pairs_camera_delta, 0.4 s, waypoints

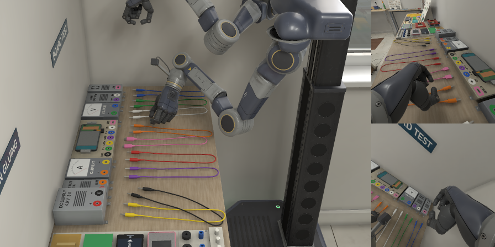R -166 -347 1725, -1 83 55, -100 1 -3, 6, tips 17 32 106, 18 62 108, 6 43 74, -10 40 66, -21 39 60. L -125 -11 1736, -57 71 41, -11 -56 82, 6, tips 17 -32 106, 18 -62 108, 6 -43 74, -10 -40 66, -22 -39 60. Base. Camera 999, 1 -84 -55

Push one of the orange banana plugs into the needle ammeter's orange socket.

R: position x=+0 y=+0 z=+0 grip=+1 thumb thumb_x=+0 thumb_y=+0 thumb_z=+0 index index_x=-1 index_y=+0 index_z=+0 middle middle_x=+0 middle_y=+0 middle_z=+1 ring ring_x=+0 ring_y=+1 ring_z=+0 little little_x=+1 little_y=+0 little_z=+0 | L: position x=-23 y=+36 z=+26 rotation rx=+0.9 ry=+5.7 rz=-7.7 grip=+1 thumb thumb_x=+0 thumb_y=+0 thumb_z=+0 index index_x=-1 index_y=+0 index_z=+0 middle middle_x=+0 middle_y=+0 middle_z=+1 ring ring_x=+0 ring_y=+0 ring_z=+0 little little_x=+1 little_y=+0 little_z=+0 | base forward=+0 left=+0 turn_left=+0.0
